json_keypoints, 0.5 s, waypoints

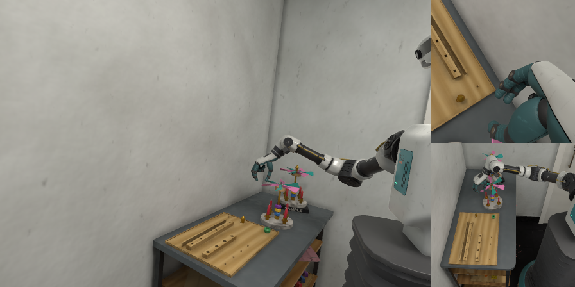R 491 -508 240, 2 0 -100, 97 25 2, 33, tips 15 23 124, 24 71 125, 6 71 126, -10 40 66, -21 40 59. Base. Camera 319 748 545, 32 -94 -12, -94 -34 9
{"arm": {"points": [489.0, -507.8, 360.5, 465.1, -514.3, 240.1, 516.8, -501.2, 240.9], "thumb": [15.0, 22.8, 124.0], "index": [24.1, 70.9, 125.5], "middle": [6.4, 71.3, 125.6], "ring": [-9.8, 39.8, 66.3], "little": [-21.1, 39.5, 59.3]}, "base": [0.0, 0.0, 0.000]}

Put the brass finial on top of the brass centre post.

{"arm": {"points": [543.7, -468.7, 253.5, 518.7, -459.4, 133.5, 569.3, -477.3, 133.5], "thumb": [15.0, 22.5, 124.2], "index": [24.2, 70.8, 125.5], "middle": [6.4, 72.2, 125.2], "ring": [-9.9, 39.7, 66.2], "little": [-20.8, 39.6, 59.4]}}
